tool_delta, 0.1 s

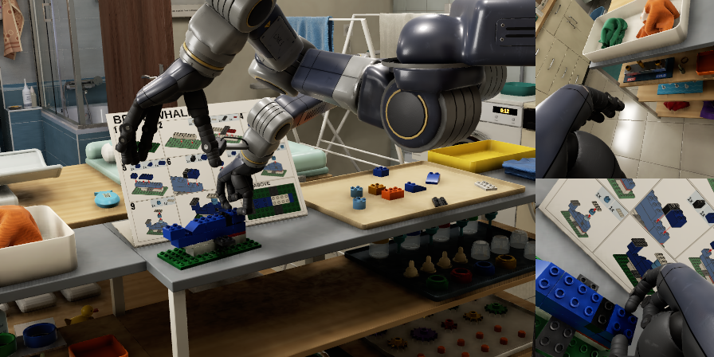R -79 420 1335, 1 100 -1, -60 2 80, 16, tips 18 25 107, 18 67 108, 7 45 63, -10 43 56, -22 42 51. L -130 195 890, 0 100 0, 92 0 -39, 96, tips 15 12 123, 21 -106 124, 4 -106 125, -13 -107 122, -28 -104 102. Base. Camera 487, -1 25 97, 100 3 0

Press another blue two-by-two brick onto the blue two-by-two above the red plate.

R500500511500500500485t501520491i503481490m500499500r500500500l501499501 L500500500 B500500500
